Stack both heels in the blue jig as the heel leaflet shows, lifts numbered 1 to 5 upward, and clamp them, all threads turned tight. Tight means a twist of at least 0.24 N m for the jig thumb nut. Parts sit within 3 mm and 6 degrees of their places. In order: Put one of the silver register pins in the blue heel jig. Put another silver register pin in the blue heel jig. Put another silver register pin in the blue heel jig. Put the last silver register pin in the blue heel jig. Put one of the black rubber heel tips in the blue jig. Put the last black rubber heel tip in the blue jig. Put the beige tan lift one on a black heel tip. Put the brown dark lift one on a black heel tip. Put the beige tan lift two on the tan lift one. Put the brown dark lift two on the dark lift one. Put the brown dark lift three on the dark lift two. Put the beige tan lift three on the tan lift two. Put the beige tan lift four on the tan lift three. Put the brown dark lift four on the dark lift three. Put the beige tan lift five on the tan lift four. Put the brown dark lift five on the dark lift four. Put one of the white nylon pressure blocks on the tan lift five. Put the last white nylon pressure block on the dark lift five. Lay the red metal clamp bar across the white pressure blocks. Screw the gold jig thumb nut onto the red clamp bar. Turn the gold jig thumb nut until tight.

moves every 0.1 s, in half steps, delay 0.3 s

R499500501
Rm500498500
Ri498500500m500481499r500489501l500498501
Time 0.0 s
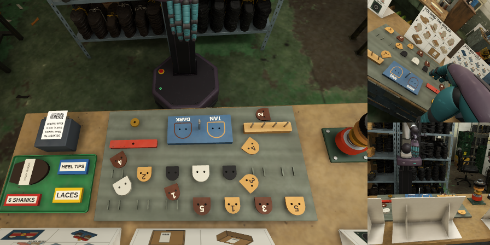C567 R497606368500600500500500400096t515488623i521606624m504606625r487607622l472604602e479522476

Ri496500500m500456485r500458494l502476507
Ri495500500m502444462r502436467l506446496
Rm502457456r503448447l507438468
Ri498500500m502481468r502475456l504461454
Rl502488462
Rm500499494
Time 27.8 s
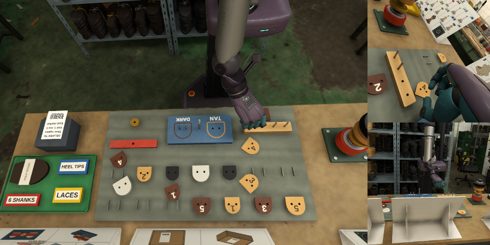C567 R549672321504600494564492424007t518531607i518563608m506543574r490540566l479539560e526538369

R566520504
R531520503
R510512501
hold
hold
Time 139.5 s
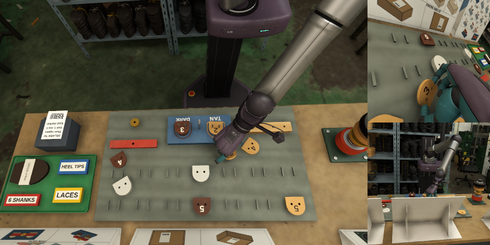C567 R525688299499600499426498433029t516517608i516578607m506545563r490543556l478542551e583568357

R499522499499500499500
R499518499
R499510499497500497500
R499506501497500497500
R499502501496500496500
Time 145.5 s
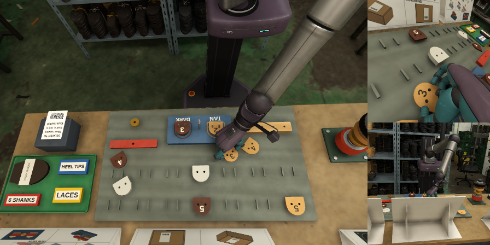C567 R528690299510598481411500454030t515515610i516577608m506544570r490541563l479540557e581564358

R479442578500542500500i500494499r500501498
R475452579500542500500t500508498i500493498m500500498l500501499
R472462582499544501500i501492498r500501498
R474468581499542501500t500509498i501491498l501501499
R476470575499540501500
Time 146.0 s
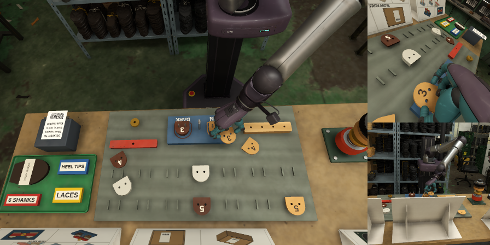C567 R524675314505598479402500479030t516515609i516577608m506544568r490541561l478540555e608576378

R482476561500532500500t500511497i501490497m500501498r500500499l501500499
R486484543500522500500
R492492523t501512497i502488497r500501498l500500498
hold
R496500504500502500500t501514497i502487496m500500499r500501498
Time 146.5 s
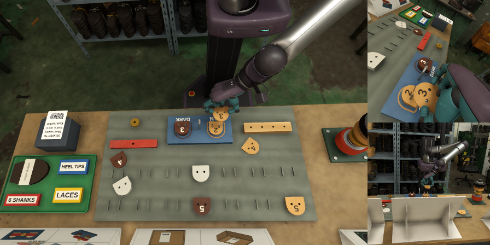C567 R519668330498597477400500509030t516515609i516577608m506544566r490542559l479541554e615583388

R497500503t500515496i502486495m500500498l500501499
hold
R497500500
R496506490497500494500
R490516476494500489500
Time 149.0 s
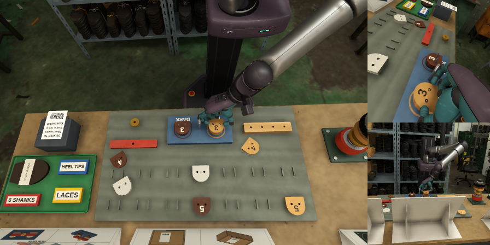C567 R516678321503595469401507512030t516515609i516577608m506545564r490543557l478542552e609584374

R499500501501500504500
R499502501500500506500
R500510503500498506500
R500518506500494503500
R499526507500490500500
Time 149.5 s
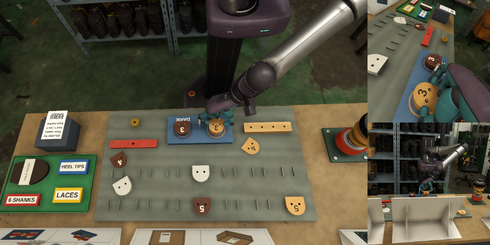C567 R516679321499595470401503512030t516515609i516577608m506545564r490543557l478542552e611588376

R499528507500488500500
R499520504
R499508504
hold
hold
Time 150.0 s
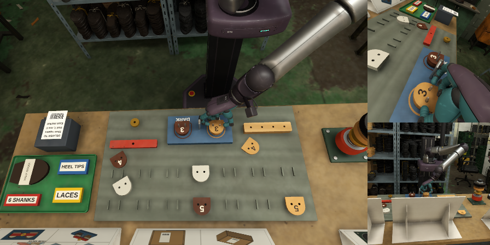C567 R517684322499595470400501507030t516515609i516577608m506545564r490543557l478542552e609586373

hold
Rt499514496i502487495m500500499r500501499l500500499
Rt500506498i501494498r500500499
Rt500499501i500501500m500500501r500499500l500500501
Rt500498503i500503501m500500501r500500501l500500501
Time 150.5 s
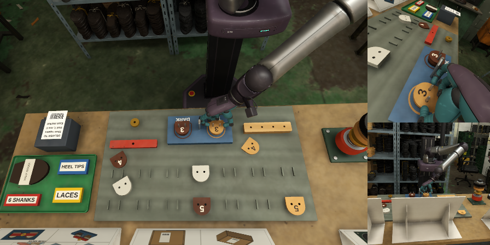C567 R517684322500595470400501506030t516515609i516577608m506545564r490543557l478542552e609586373

Rt499495508i499505505
Rt498493509i499508509m500499503r500499502l500500501
Rt499494507m500500506r500499502l501497503
Rt500499500i500502504m500500506r500497504l501498503
Rt500501498m500500506r500497504
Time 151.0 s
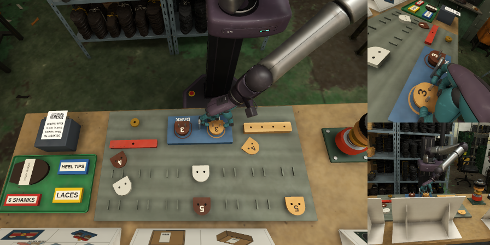C567 R517684322500595470400501506036t516512614i515581611m506545564r490543557l478542552e609586373

R499488501m500499505r500498504l501498503
R499472501l501499503
R499442501r500500502e513482530
R499414501r500500502e514470542
R507412499500494500500l500500501e513462547
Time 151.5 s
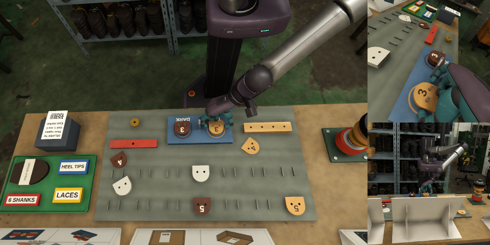C567 R517683322499595470400501506040t515509616i515585617m506543573r490539563l479539556e609585374

R520430491500484500500r500501501l500500501e506458542
R537470480500472500500r500501501l500500501e495454528
R554508469500462500500
R562536466499456499500l500501501
R561544467499456499500
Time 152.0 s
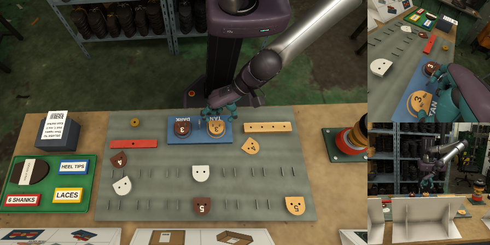C567 R519667321501595470400501500040t515509616i515585617m506543574r490539565l479538558e611576383

R558542470499458499500e355374433
R561538467497456500500e340394423
R565534463493454499500e358434427
R570536460491452497500e395476436
R565538466493458496500e427504442
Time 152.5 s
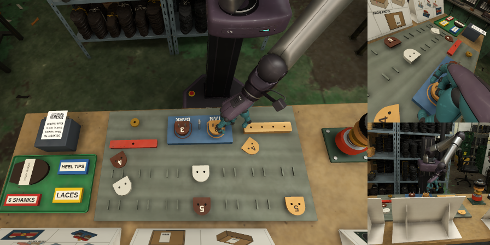C567 R533676314511596473405502468040t515509616i515585617m506543574r490540566l479539559e588554373

R548538477494470497500
R525532489497482497500
R510522499
hold
R499502504499500499500
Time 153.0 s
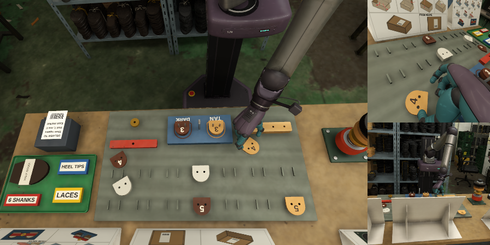C567 R547684306520594473420500440040t515509616i515585617m506543574r490540566l479539560e573554361

hold
hold
hold
R496514501
R496530501501500501500
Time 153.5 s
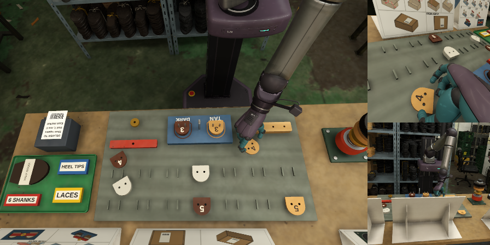C567 R547686306521594472421500439040t515509616i515585617m506543574r490540566l479539560e572555360

R496538501
R499534501
R499520501
hold
hold
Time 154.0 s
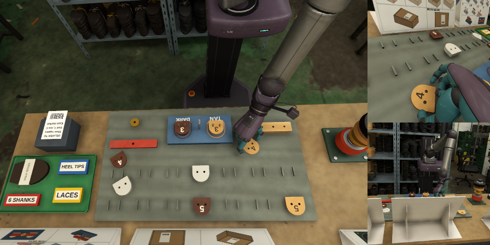C567 R547692306521594473421500439040t515509616i515585617m506543574r490540566l479539560e572560356

R500508500t500503496i500495492
R501512499t500505493
R501514499t500505493i500496493
Rt500505495i501496497
R499504501t499502502i500497500
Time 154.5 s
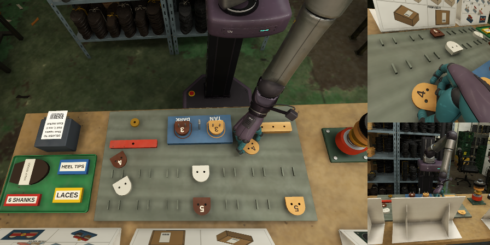C567 R547693305521594474421500439035t516512612i515580611m506543574r490540566l479539560e572561355

Rt499503503i500495501m500500498r500501498l500500498
hold
R499502501m500500497r500500498l500500498
R499492501r500500498l501500498
R497478503
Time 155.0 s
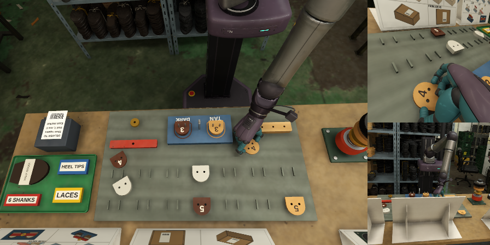C567 R547694305521594473421500439032t516514611i515579610m506543572r490541564l478539558e573562354

R490452510500508500500t500504499i501496498m500500499
R479432521501518501500
R465432536503530503500t500505499
R458446546503538503500t500506499i500496499m500500499r499501499
R458462546503540503500t500507499i500495499m500500498r499501498l500501499
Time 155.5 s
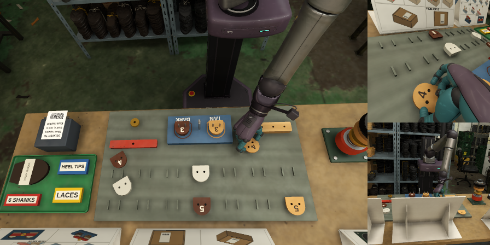C567 R546687306519594473418500442032t516514611i516578609m506543570r491541562l479539556e574556360

R461470540501536501500i501494498
R463474534500532500500t501508498i501493498m500501498l500501498e571520550
R462472536500534500500i501492498r500500499e523494531
R456470541500538500500t501509498m500501498r500500498e466462512
R451470550500544500500
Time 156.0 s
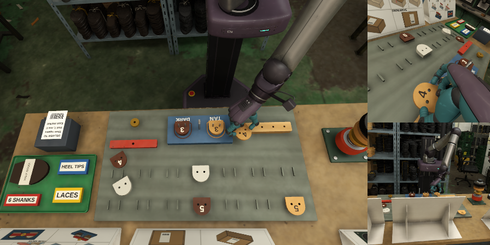C567 R537678315510595470405500467031t516514611i516578609m506544568r490541561l479541555e588554374

R445470556500546500500t500511498i501490498r500501498l500500499
R448470555499546501500
R451470553497546500500t500513498i501489497m500500499l500500499
R458474546497540500500
R468480533497530500500t500514497i502488496m500500498r500501499l500501499
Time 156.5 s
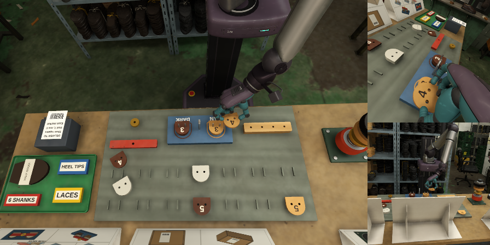C567 R526671326500595468400500500032t516514611i516578609m506545566r490542558l478541553e577544376

R479488521497518500500
R489494511t500515496i502486495m500500498r500501498l500501499
R494498506500502500500
hold
hold
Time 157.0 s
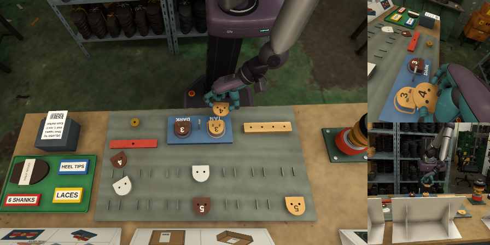C567 R520667332493594466402500521032t516514611i516578609m506545564r490543557l478542552e571540377

R499500499
R494506489501498499500
R490514476504498496500
R483528458507496493500
R478538448507494493500
R481542456506496494500
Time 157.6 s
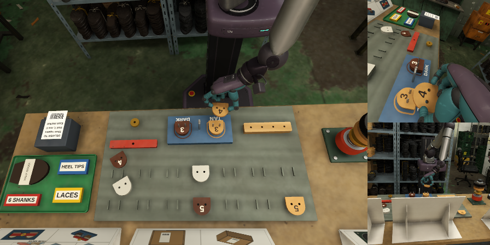C567 R519668330494594468402500520032t516514611i516578609m507545563r490543556l478542552e570541375

R490540473504496496500e500536458
R496534490e513532470
R497528497
R499528501500496500500
R500530503500492500500
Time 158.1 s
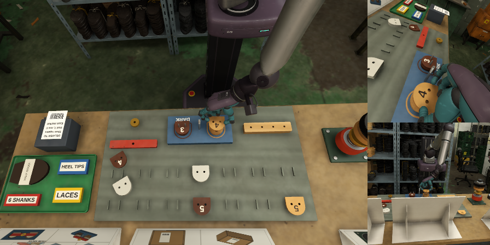C567 R516677322499596472402503517032t516514611i516578609m507545563r490543556l478542552e568548364

R500522503
hold
hold
hold
Rt500508498i501493498
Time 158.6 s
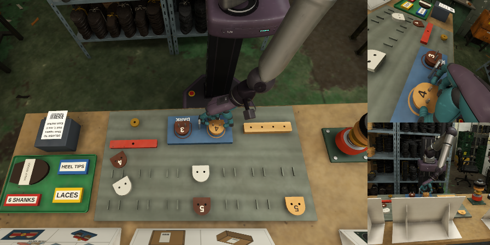C567 R517682322499596472401503514032t517514611i516578609m507545563r490543556l478542552e572553361

Rt499500500i500499500
Rt500498504i500502504
Rt500497506i500502505
Rt499497505i500503505
Rt498499503i500502503
hold
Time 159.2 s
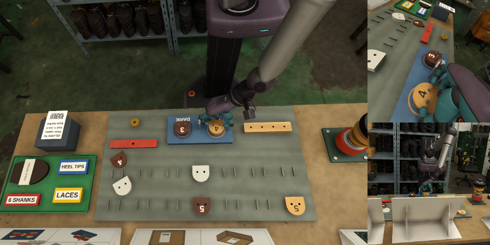C567 R516682322500596472401503514034t517513613i516579611m507545563r490543556l478542552e572553361

Rt501500501
R497490503
R497474503t501500499i499501501m500500501r500500501
R497446503i500501501m500499504r500499502l500500501
R497418503t499499498i500502501m500499507r500498506l501498505
R477410494500494500500m500499507r500499504l500499503e442426561
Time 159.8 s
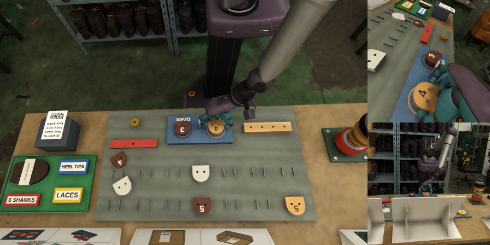C567 R516682322499596472401503514037t516511617i516582616m507545563r490543556l478542552e571552362

R442428485500484500500m500500506r500500504l501498505
R405458474500476500500m500500504r500500503
R382482465500470500500r500500502
R374500463497468500500m500500502r500500502l500500502e488538446
R373516467497470500500r500500502e542586415
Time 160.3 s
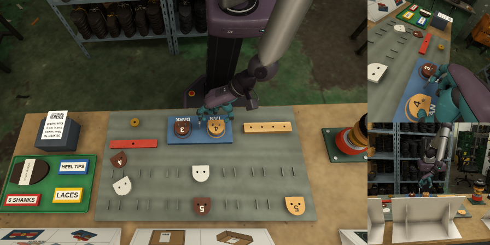C567 R511666320501596472400503508039t516510615i515584617m506543572r490542562l478540557e559539371

R377522468499470499500e570632392
R378522464499468501500r500499501e543646388
R378524461496466501500r500499501e488634398
R374530463494466503500
R372534464493466501500l501499500
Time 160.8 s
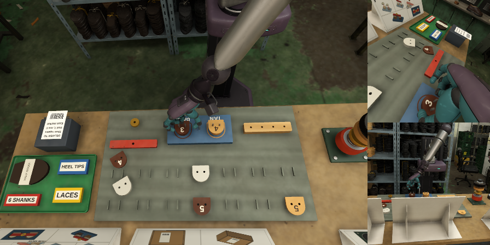C567 R483668312508596473401504484039t516510615i515584617m506543574r490541565l478540559e562557353

R372536464494468500500
R374536463494468500500
R375536464494468500500
R377536465493468501500
R380534465492468500500e364576498
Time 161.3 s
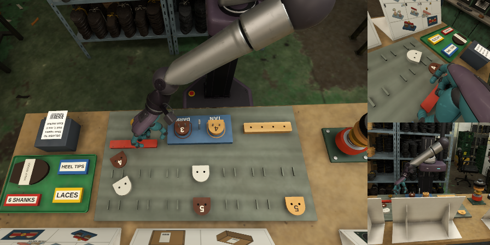C567 R455675304515595474409503459039t516510615i515584617m506543574r490540566l479539559e541579337

R397534471492474500500
R428536479494482500500
R462530488497490500500
hold
R499506499
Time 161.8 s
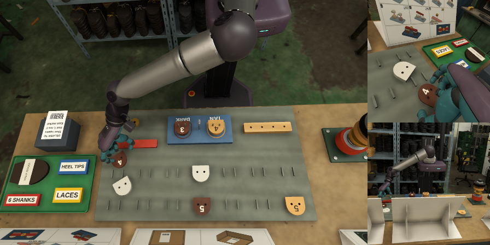C567 R429683296521594474421501439039t516510615i515584617m506543574r490540566l479539559e513594337

hold
hold
hold
hold
hold
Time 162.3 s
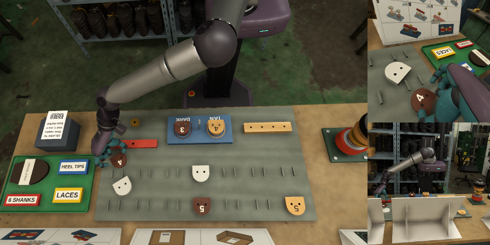C567 R426686295522594474423500437039t516510615i515584617m506543574r490540566l479539559e511596337

R504498501
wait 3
R503512503
R501526504
R501536504
R501534504
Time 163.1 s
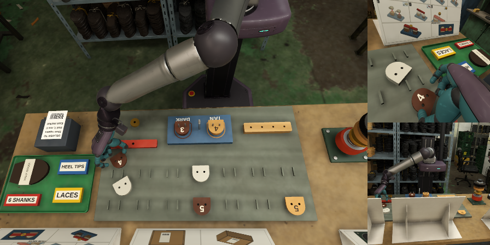C567 R426686295522594474423500437039t516510615i515584617m506543574r490540566l479539559e511597337

R500522503499500501500
hold
R501502504t499500500
hold
Ri499501500
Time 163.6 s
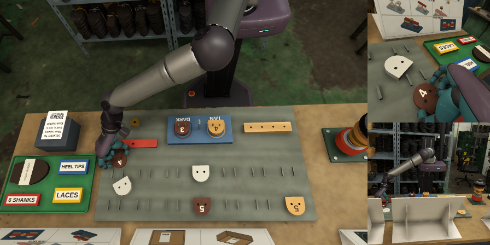C567 R426693295522594474423500437039t516509615i515584617m506543574r490540566l479539559e509600337

Rt499503497i500496493
R501506501t500505493
R503510500t500505493i501496493
R503508497t501504494i501496496
R503506500t499499501i500499500
Rt499503503i500496501m500500499r500500499
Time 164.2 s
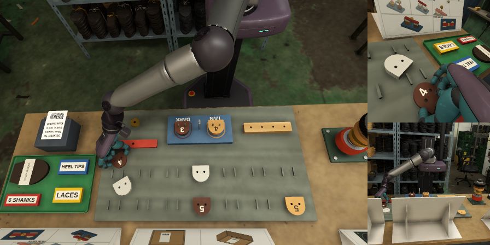C567 R426694295521594474423500437033t516514609i516580610m506543574r490540566l479539559e509601337

Rm500500497r500500498l500501498
Rt499505498i501495498r500500497
R503504503m500500497
R503494503
R507478504e514488497
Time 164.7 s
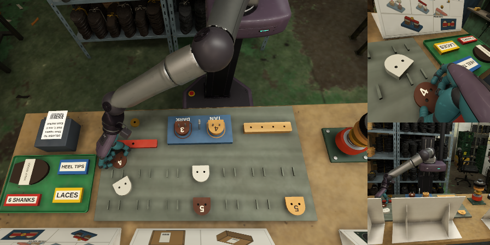C567 R426694295521594473423500437031t516515610i516578609m506543572r490540564l479539558e509601337

R527456518500506500500e540468491
R551442534501514501500t499505500i500495499m500500499r500501498l500500499
R580442550501522501500t500506499i501494498m500500498l500500498
R598450563501526501500
R608456570501530501500t501508498i501493498r500500498
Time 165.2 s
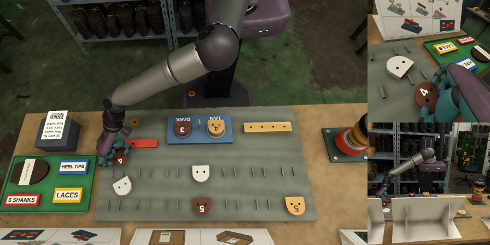C567 R430688297520594473420500440031t516515608i516579608m507543570r490541563l479540557e516596336

R612460571501530499500e625436510
R612460571501530499500t500509498i500491498m500501498l500501498e626442520
R611462573501530499500e623440532
R611460573500532500500t500511498i501490498r500501499
R609460571500532500500
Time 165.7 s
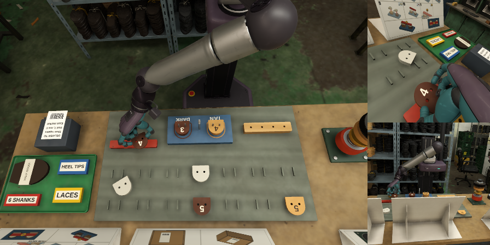C567 R454678311513594469409499459031t516515609i516578608m507544568r490541560l478540555e542580337

R608462570499530499500t501512498i502489497m500500498r499501498l500500499
R602464567500528497500
R581472555500524497500t501513497i502487496
R557480539500516497500
R528490522500510500500t501515497i502486496m500500499r500501499l501501499
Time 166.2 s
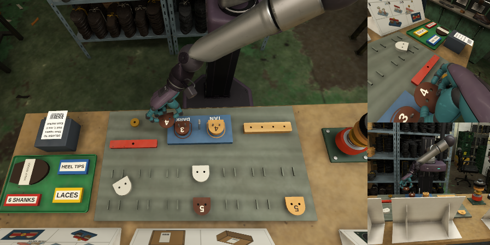C567 R478669327506594466402499482031t516515609i516578608m507544565r490542558l478541553e569566350

R511496511500504500500
hold
Rt500515496m500501499r500500499l500500499
hold
hold
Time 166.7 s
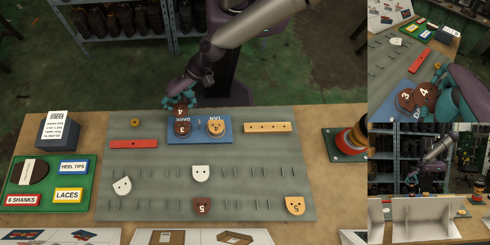C567 R486667332503594466401500490031t516515609i516578608m507544564r490543557l479542552e577562357

hold
R496500501
hold
hold
hold
R500508492499500499500
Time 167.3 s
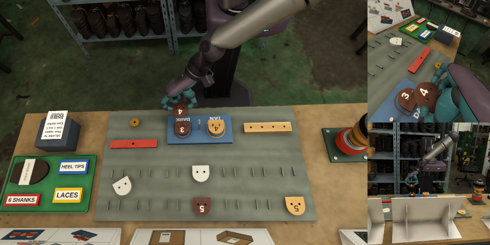C567 R485667332503594466401500490032t516515609i516579608m507545563r490543556l478541551e577562357

R500518477496500499500
R501532462494500497500
R503542452493500499500
R503544460e517564472
R501540476496500499500e518562476
R500534492499502499500
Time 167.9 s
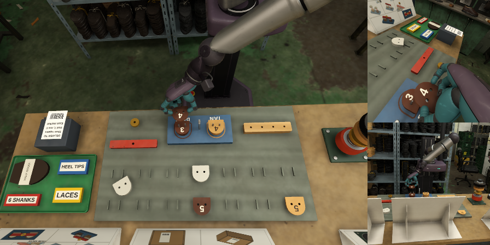C567 R485671327504593464401501490032t516515609i516579608m507545563r490543556l478541551e577568353

R499530499499504499500
R500530500500506500500e517542491
R500530500500508500500e521546493
R500522500
hold
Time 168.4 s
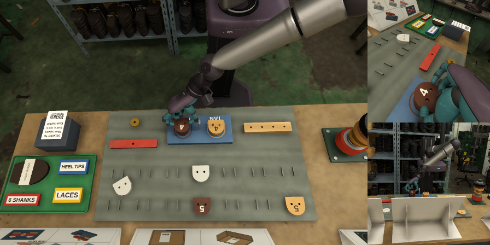C567 R486679322504592462400501491032t516515609i516579608m507545563r490543556l478541551e580579349

hold
hold
R499498501t501514496m500500499r500501499
Rt500507498i500493498
Rt500500501i500500501m500500501r500499500
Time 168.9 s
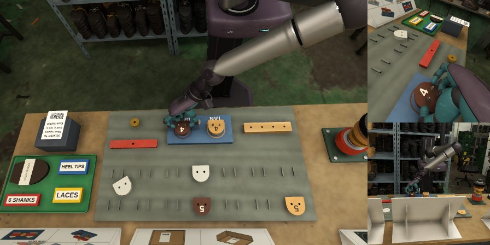C567 R486683322503592462400501494032t516515609i516579608m507545563r490543556l478541551e582584348

Rt499497504i499502504m500500501r500499500
Rt499496507i500504507
Ri500504506
Rt500498503
Ri500501501m500499503r500499502l500499502
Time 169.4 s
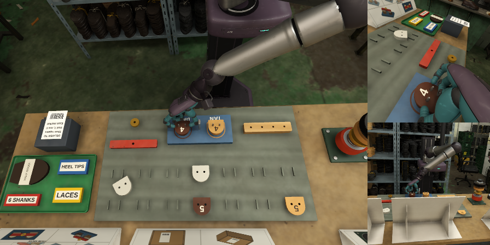C567 R486683322503592462400501494034t516514611i516580611m507545564r490542556l478541551e582583348

Rm500498506r500499506l500499503
R499492501m500498508r500499506l501497504
R499482501t499499499i499501500m500500506r500499503l501499505
R499460501m500500504r500500502
R497438503m500500503r500500502l500500503
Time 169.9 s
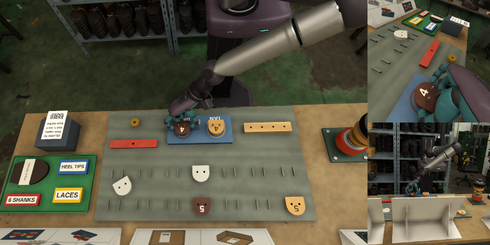C567 R486683322503592462400501494038t516511616i516583616m507543569r490541561l478540554e582583348

R499420501r500501503
R499414501r500500502l500500502
R499424501r500500502
R497444503
R497468503r500499501
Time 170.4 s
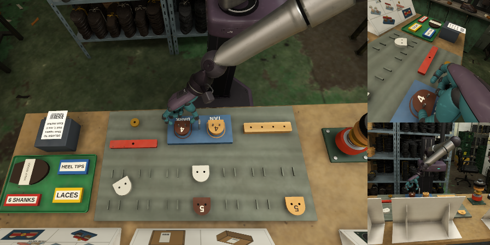C567 R486669322503592462400501494039t515510615i515584616m507543574r490541564l478539559e579566355

R499486501
hold
hold
hold
hold
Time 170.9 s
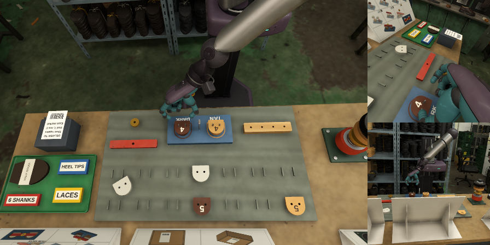C567 R486661322503592462400501494039t515510615i515584616m507543574r490540566l478539559e575555361

Rt501498503i500503504
Rt502491507i499511508
Rt500484509i500514509
Rt499482506i501514505
hold
Ri501506499
Rt500497499i500503499
hold
